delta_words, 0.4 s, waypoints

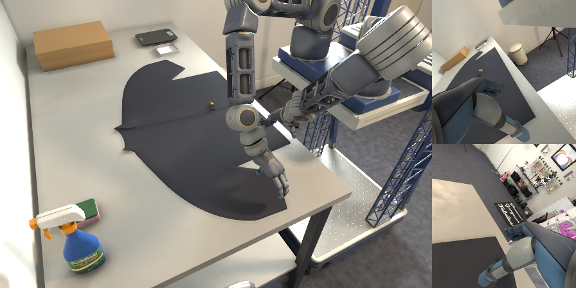R 159 675 580, 6 100 3, 68 -2 -74, 81, tips 13 -10 103, 18 89 104, 3 90 105, -11 90 102. L 234 673 823, 22 96 15, 58 -1 -82, 81, tips 13 10 103, 18 -89 104, 3 -89 105, -11 -90 102. Camera 743, 0 67 74, 100 1 0

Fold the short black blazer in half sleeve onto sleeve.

R right 20 down 26 near 38 tipnear 2 ccw 5 tipleft 3 L right 4 down 27 away 5 tipnear 1 cw 3 tipleft 4
